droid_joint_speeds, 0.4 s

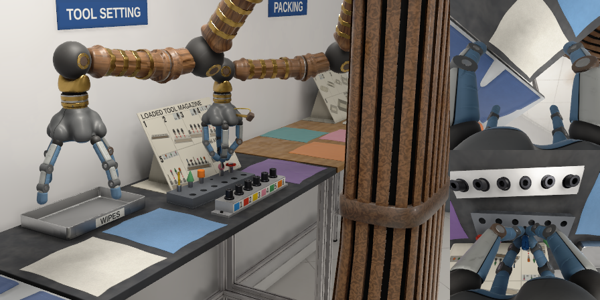R joints 61 35 -109 104 33 -90 9, 509 -125 137, 1 0 -100, 73 69 1, 9, tips 0 -14 178, 14 0 179, 0 14 179, -14 1 179. L joints -23 43 99 108 -43 -97 5, 438 569 231, 0 0 -100, 0 -100 0, 195, tips 0 110 179, 110 0 179, 0 -110 179, -110 0 179. Torso joints 696. Base. Camera -584 1523 648, 53 -81 -24, -84 -55 0

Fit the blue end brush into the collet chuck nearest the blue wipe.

[-0.10, -0.10, -0.03, 0.04, -0.10, -0.06, 0.15, 1.00, 0.000, 0.000, 0.000, 0.000, 0.000, 0.000, 0.000, 0.000, 0.000, 0.000, 0.000, 0.000, 0.00, 0.00, 0.00, 0.00, 0.00, 0.00, 0.00, 0.00, 0.000, 0.000, 0.000, 0.000, 0.000, 0.000, 0.000, 0.000, 0.000, 0.000, 0.000, 0.000, 0.000, 0.000, 0.000, 0.000]
